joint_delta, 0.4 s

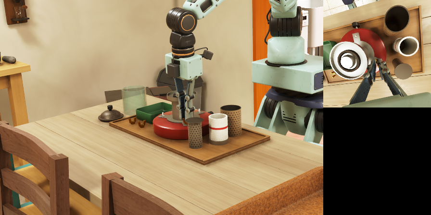R joints -33 45 -37 87 24 61 168, 563 62 85, -6 -9 -99, -6 99 -8, 11. Torso joints 348. Base. Camera 1494 1187 547, -57 -77 -29, -79 61 -7

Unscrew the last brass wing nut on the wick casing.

R495505493501508497480489 B500500500
